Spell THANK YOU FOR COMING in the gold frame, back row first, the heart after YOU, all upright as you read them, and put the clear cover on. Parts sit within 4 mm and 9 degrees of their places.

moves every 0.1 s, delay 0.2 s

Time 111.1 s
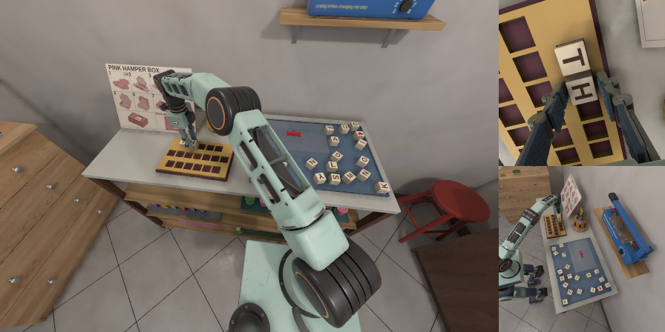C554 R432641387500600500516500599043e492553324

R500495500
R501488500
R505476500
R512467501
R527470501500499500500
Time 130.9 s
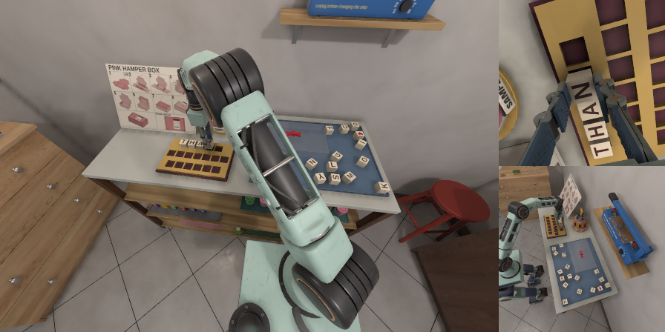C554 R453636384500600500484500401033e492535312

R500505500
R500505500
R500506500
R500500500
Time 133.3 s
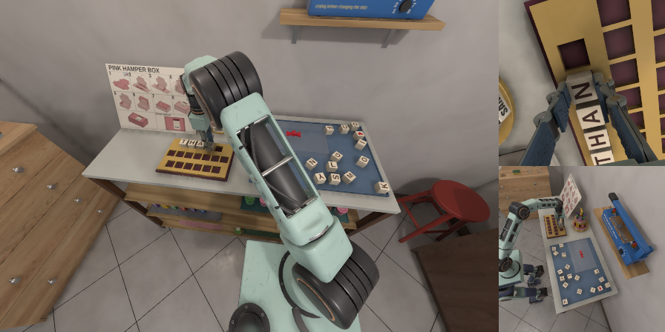C554 R453640384500600500484500401033e491536313

hold
hold
R500498500
R500493500
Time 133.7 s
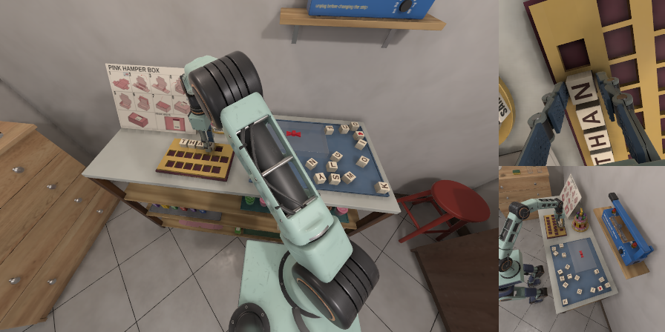C554 R453641384500600500484500401043e491536313

R501486499
R507479498500498500500
R516478495500496499500
R532486491500492500500
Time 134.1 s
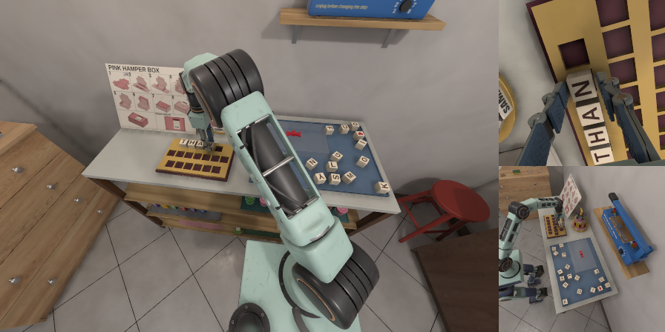C554 R454636384500600500485500401043e493533311

R545495487500489500500
R554499483500487500500
R556499482500485500500
R558499482499485499500
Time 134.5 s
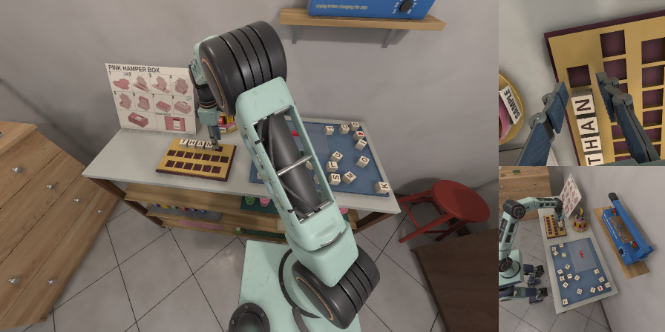C554 R469631379500600501498501400043e503522305

R560500482499485499500
R559501481499485499500
R559500481499485500500
R558499482499485500500
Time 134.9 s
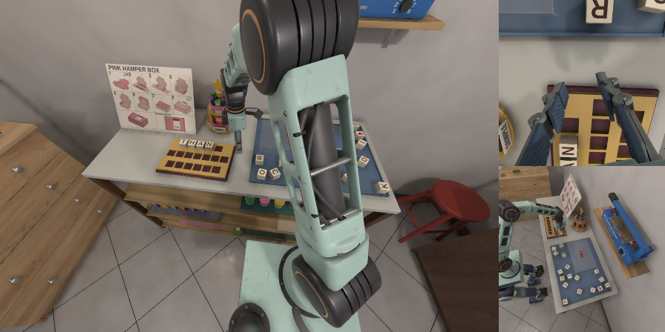C554 R495631371500600501520501402043e516512299

R559500483500485499500
R559500482500485499500
R558500482499486499500
R559500482499485499500
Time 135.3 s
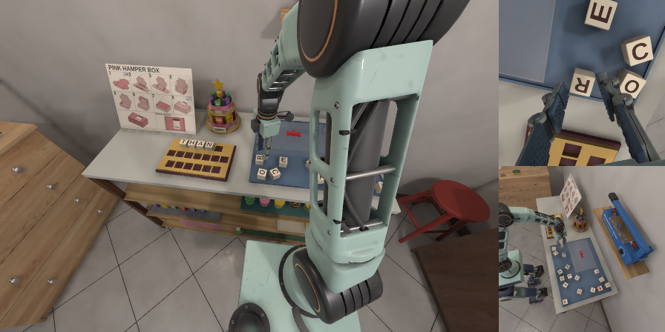C554 R520631364499600501542501409043e528507293

R558500482500485499500
R558500482500485499500
R559500483499485499500
R559500482499485500500
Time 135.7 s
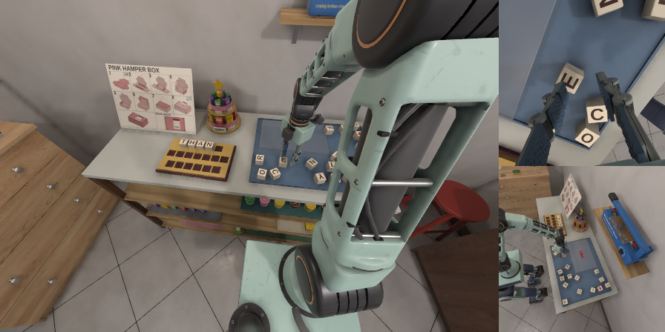C554 R546631356500600501561501420043e537504289

R559500482500485500500
R559500482500485499500
R559500482499485499500
R558500483499485499500
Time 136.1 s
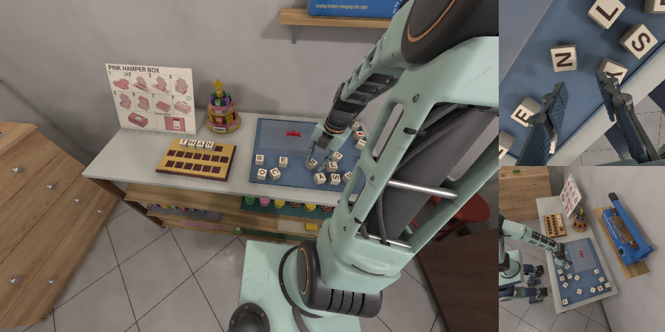C554 R572631348499600501577501436043e546504287

R558500483500485499500
R559500482500485499500
R558500482500485500500
R559500482500485499500
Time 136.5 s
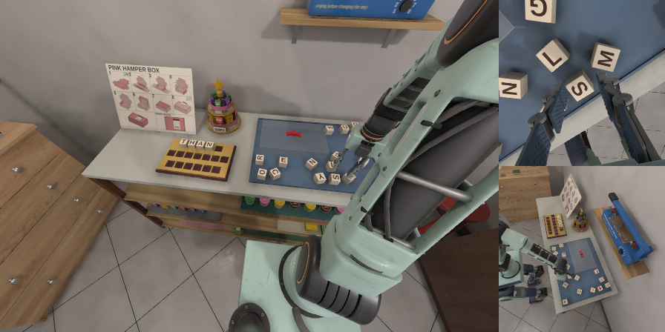C554 R597631341499600500589501455043e556506288

R557500482500486499500
R550501485500487499500
R540502488500489499500
R525505493500494499500
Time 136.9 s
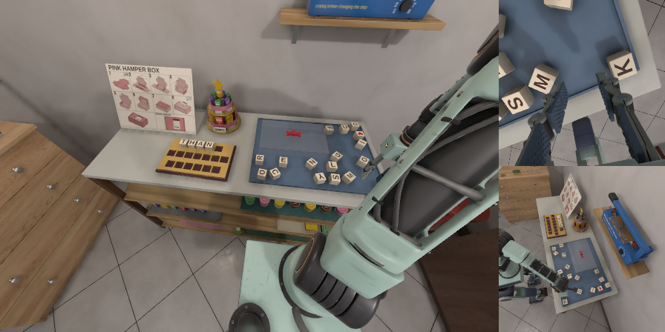C554 R622631333499600500597501475043e568510289

R512507496500497499500
R504505499
hold
hold
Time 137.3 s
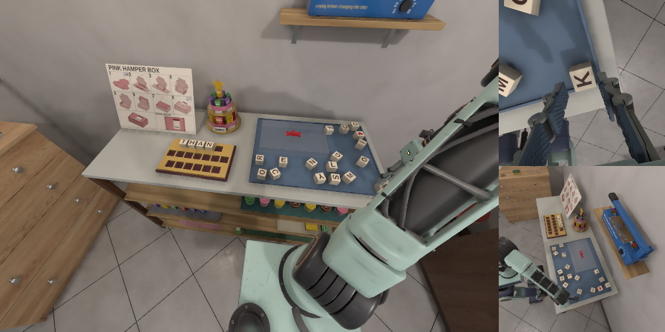C554 R632634330500600500599500484043e573513290

R500504501
R500509502
R500513502
R500514501500499500500
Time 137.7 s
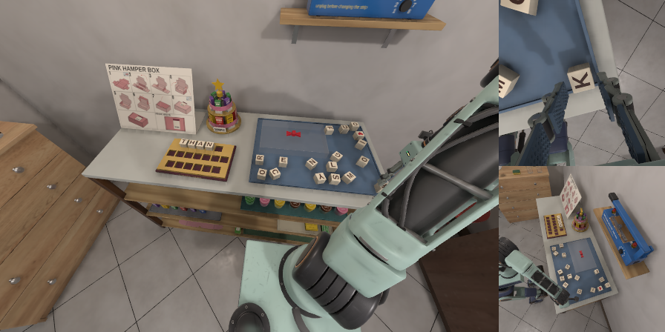C554 R632635330500600500599500484043e573513291

R500512500
R500509500
R500505500
R500503500500500500485
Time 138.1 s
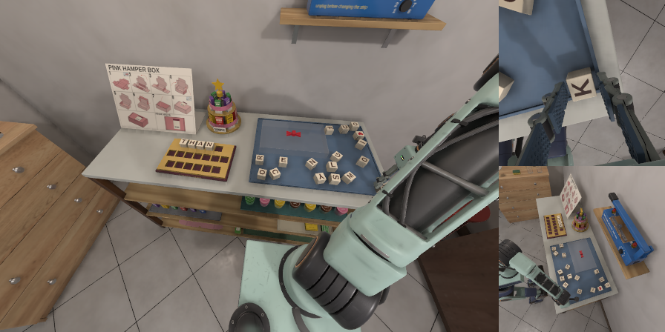C554 R632640331500600500599500484043e575515292

hold
hold
hold
hold
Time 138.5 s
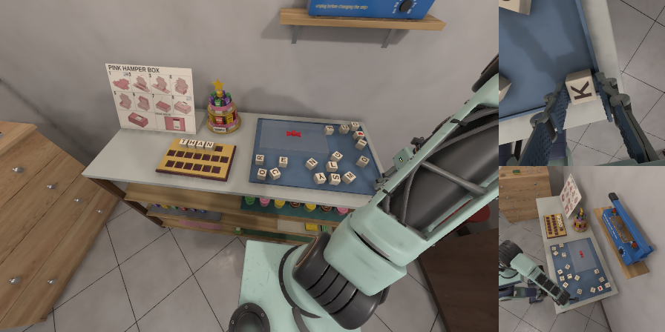C554 R632641331500600500599500484033e576516293

R500500500500500500494
hold
R500495500
R500489500
R499477501500501500500
R496468502
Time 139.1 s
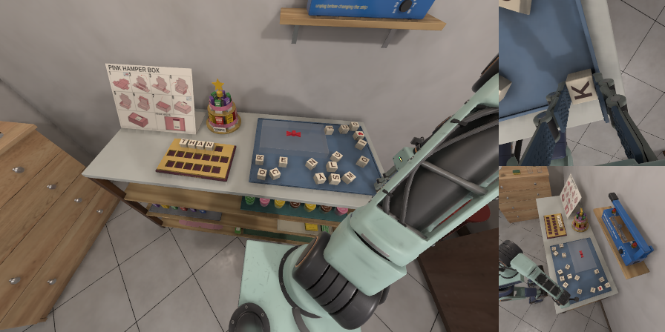C554 R632641331500600500599500484033e575515292

R486472504500504500500
R474482507500507500500
R460492512499511500500
R450497516499513500500
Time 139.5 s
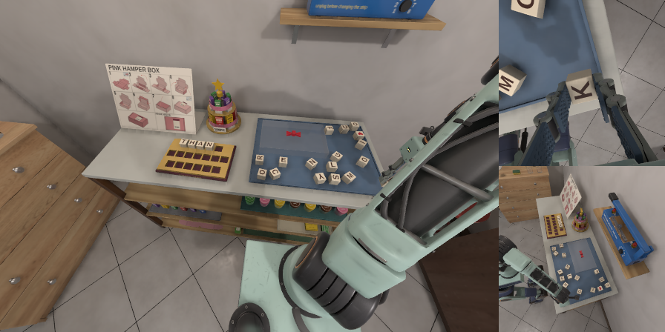C554 R628629332500600501598500480033e567510288

R444500518500514501500
R443500518500515501500
R443500517500516501500
R443500517500516501500
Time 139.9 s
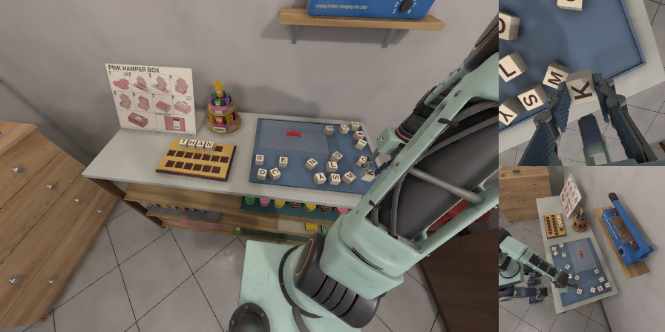C554 R606627339501600500592499461033e556505287

R444500518500515500500
R444500518500515500500
R443500517501515501500
R443500517501516501500
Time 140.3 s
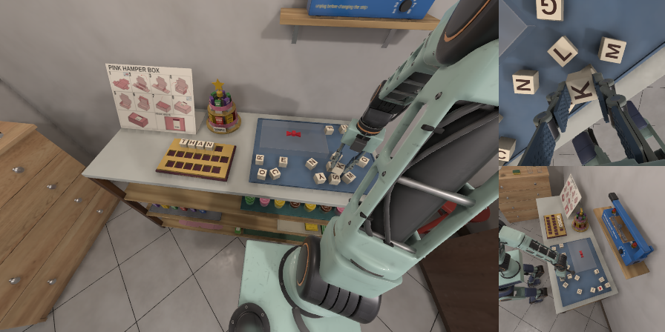C554 R581627346501600499581499441033e546504286

R443500518500516501500
R443500519500516501500
R444500518500515501500
R444500517501515501500
